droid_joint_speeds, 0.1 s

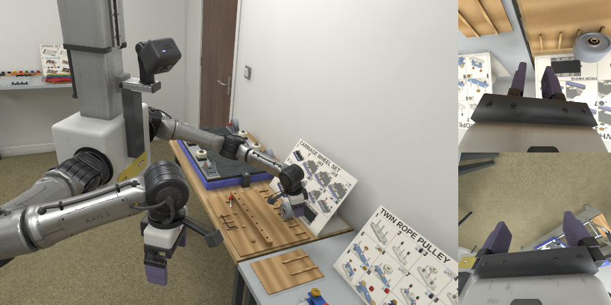R joints 151 73 -130 107 111 -104 31, 405 -448 437, 0 0 -100, 0 -100 0, 94. L joints 69 24 -68 68 52 -84 55, 694 199 143, 29 9 -95, -27 96 0, 30. Torso joints 345. Base. Camera 597 -890 932, -16 87 -46, 97 22 7

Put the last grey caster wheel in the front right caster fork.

[0.02, 0.04, 0.00, 0.06, 0.00, -0.03, 0.03, 0.00, -0.04, 0.05, 0.00, 0.11, 0.00, -0.02, 0.05, 0.68, 0.000, 0.073, -0.120, 0.40]
